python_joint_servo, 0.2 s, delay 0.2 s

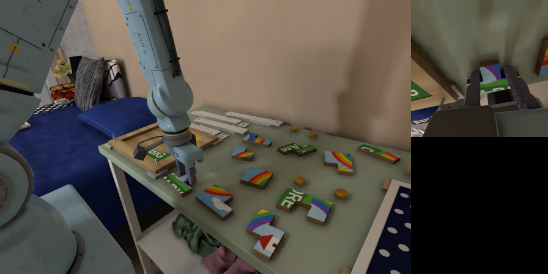R joints -5 32 0 139 -4 10 12, 398 30 21, 1 0 -100, -13 -99 0, 38. Torso joints 472. Base. Camera 119 -381 341, 60 67 -42, 71 -70 -10
arm.servo_j([-0.086, 0.560, 0.004, 2.420, -0.073, 0.180, 0.206])
arm.gripper.move(0.038)
torso.move(0.472)
base.move(0.000, 0.000, 0.000)

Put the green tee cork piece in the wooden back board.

arm.servo_j([-0.083, 0.561, 0.005, 2.422, -0.073, 0.177, 0.205])
arm.gripper.move(0.023)
